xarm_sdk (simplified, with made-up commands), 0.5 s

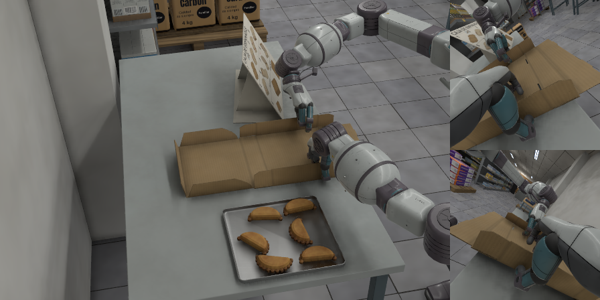R 645 -275 46, 1 35 -94, 3 93 35, 40, tips 25 14 140, 24 94 138, 9 54 93. L 649 -86 11, 0 -4 -100, -4 100 -4, 39, tips 25 -15 139, 24 -93 138, 8 -54 93. Base. Camera 1153 1310 1195, -11 -79 -60, -98 17 -5
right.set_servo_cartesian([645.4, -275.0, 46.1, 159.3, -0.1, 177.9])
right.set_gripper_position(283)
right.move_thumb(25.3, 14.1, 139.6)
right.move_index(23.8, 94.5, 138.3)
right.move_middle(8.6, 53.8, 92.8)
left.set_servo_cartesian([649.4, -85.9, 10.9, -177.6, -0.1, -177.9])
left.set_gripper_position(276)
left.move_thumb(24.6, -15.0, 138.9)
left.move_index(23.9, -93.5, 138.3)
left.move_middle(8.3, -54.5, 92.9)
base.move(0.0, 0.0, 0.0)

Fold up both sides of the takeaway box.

right.set_servo_cartesian([644.7, -267.7, 43.8, 159.6, -0.5, 178.3])
right.set_gripper_position(141)
right.move_thumb(21.7, 34.7, 129.0)
right.move_index(23.8, 94.6, 138.3)
right.move_middle(8.6, 54.6, 93.6)
left.set_servo_cartesian([647.3, -94.3, 5.4, -176.9, -0.3, -178.0])
left.set_gripper_position(166)
left.move_thumb(23.5, -32.7, 130.0)
left.move_index(22.8, -99.8, 139.4)
left.move_middle(8.3, -54.4, 92.9)
base.move(-0.1, 0.1, 0.0)
